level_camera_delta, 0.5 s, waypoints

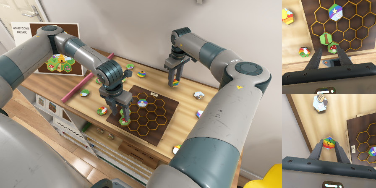R 151 622 615, 0 100 1, -78 0 -63, 45. L -119 621 410, 1 100 0, 87 0 -50, 56. Base. Camera 674, -3 76 65, 100 4 0

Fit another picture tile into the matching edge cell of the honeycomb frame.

R343491432499512500490 L341493626500504500500 B500500500
